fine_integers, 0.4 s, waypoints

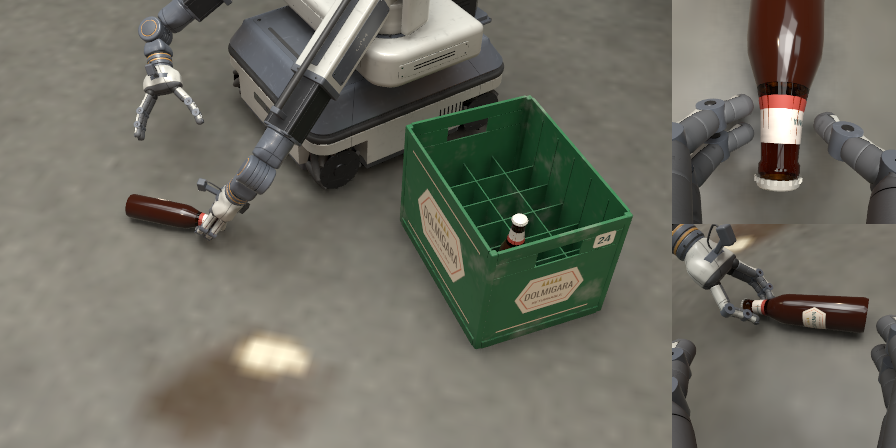R 531 -19 162, 29 83 -47, 88 -43 -21, 126, tips 0 -75 146, 12 74 147, -12 74 147. L 541 189 30, 32 -49 -81, -72 -68 13, 43, tips 0 31 145, 12 -30 146, -12 -30 147. Camera 987 1528 1436, -35 -60 -72, -86 52 -1
53083,-1851,16246,-19605,-10582,-9848,12610,0,-7488,14559,1152,7361,14675,-1151,7361,14675,54112,18869,3042,24974,-10163,7160,4341,0,3062,14516,1152,-2978,14614,-1151,-3001,14658

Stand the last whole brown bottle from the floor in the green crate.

53082,-1846,16254,-19603,-10590,-9858,12610,0,-7487,14560,1152,7360,14675,-1151,7360,14675,54179,18947,3224,24973,-10160,7156,2975,0,2365,14513,1151,-2329,14615,-1152,-2152,14654
